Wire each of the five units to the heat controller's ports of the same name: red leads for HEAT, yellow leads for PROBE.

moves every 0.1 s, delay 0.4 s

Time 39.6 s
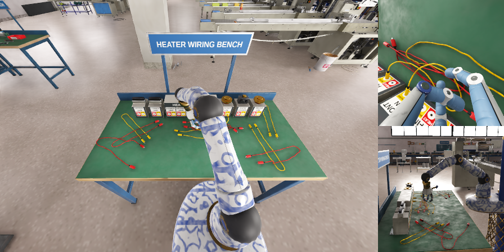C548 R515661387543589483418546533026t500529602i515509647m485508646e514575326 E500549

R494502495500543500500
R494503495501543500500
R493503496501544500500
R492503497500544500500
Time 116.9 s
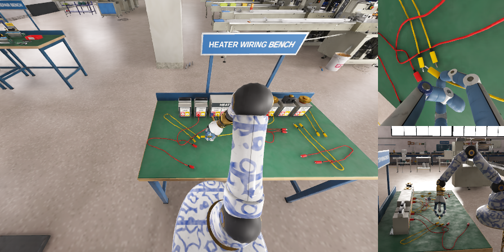C548 R522669371454588509587547482014t500529601i507502642m492505644e537554312 E500549

R493499499
R498499500
hold
R500500500
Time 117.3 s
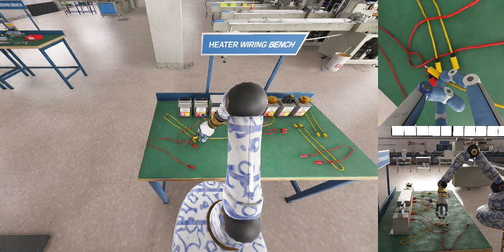C548 R511669369454588508587547484014t500528602i507502642m492504643e533552310 E500549

R500499500
R500494500
R501488502500501500500
R504483509500506500500
R508483518500513500500
R512488526500523500500
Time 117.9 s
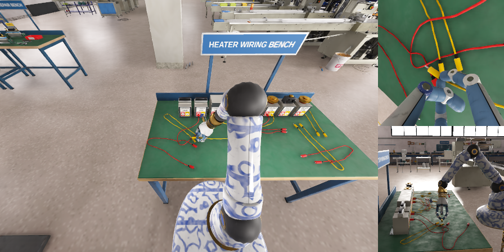C548 R511669369454588508587547484014t500529601i507502642m492504643e533552310 E500549

R513494530501532500500
R513499530501538501500
R512501528501540501500
R511503527501541500500e482502499
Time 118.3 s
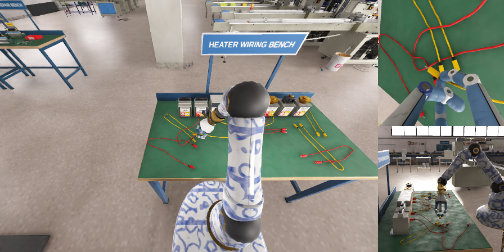C548 R513662374455588514584547473014t500528602i507502642m492504643e532550307 E500549

R510504527502542500500
R509505527502541500500
R509505528502539500500
R507507529501535499500
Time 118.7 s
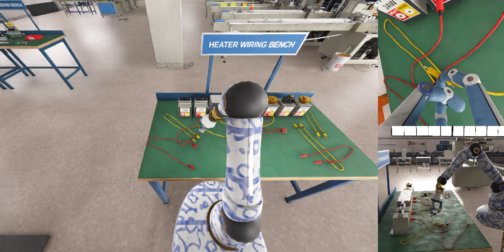C548 R519662387467588535558548434014t500529601i507502642m492504643e528550307 E500549

R505508528501530499500
R502509526502522499500
R501510522502515499500
R501509517501508499500
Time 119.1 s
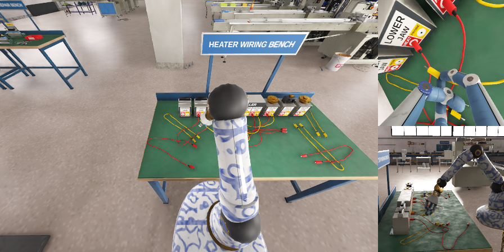C548 R523664398491587548514549414014t500529601i507502642m492504643e514556310 E500549

R500507512
hold
R500501501
hold
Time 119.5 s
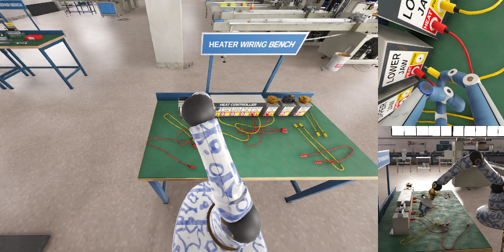C548 R525668409505587550489550414014t500529602i507502642m492504643e502566315 E500549

hold
R500499502500501500500
R499499504500502500500
R498499505500503500500
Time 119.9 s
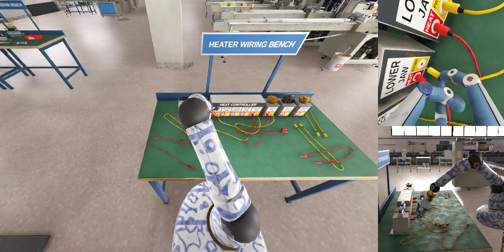C548 R525670411506587550488550414014t500529601i507502642m492504643e502568316 E500549

R499500506500503500500
R500500506500502500500
R501500505
R501499503
R500499502
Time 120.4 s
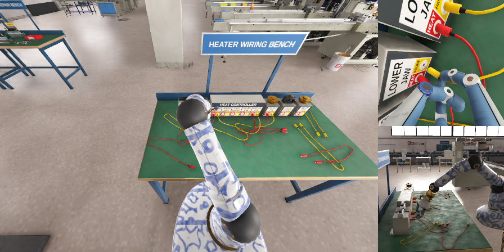C548 R525669412508587549485550415014t500528602i507502642m492504643e499570317 E500549

hold
hold
R500500501
hold
